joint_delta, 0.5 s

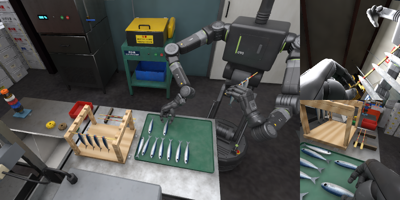R joints 73 38 -99 88 31 -78 144, 582 -258 51, 40 15 -90, 36 -93 0, 16, tips 15 25 124, 15 69 125, 7 43 74, -10 40 66, -21 39 59. L joints 51 10 -25 56 -34 98 98, 455 22 330, -40 -90 -17, 20 9 -97, 0, tips 16 -40 124, 22 -54 125, 4 -51 125, -13 -48 121, -28 -49 109. Torso joints 380. Base. Camera 1167 105 876, -57 -46 -68, -58 81 -7

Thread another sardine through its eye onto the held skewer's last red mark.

R485494499485489512506499t500500500i500500500m500500500r500500499l500500500 L500500500500500500501500t501480491i498511496m500506497r501504498l500500500 B500500500
